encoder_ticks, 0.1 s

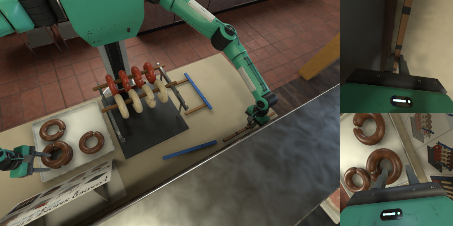R joints 95 73 -122 90 -65 58 110, 532 -480 94, 1 35 -94, 97 -24 -8, 50. L joints 69 37 -81 33 85 -62 -93, 778 522 31, 20 1 -98, -98 -2 -20, 13. Torso joints 682. Base. Camera 885 -121 864, -39 27 -88, 45 89 7
3124,2878,660,3074,1305,2703,3294,50,2831,2468,1122,2424,3015,1344,986,13,682,0,0,2048

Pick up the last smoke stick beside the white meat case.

3124,2879,660,3075,1304,2702,3294,50,2868,2530,1094,2568,3009,1310,1071,0,682,0,0,2048
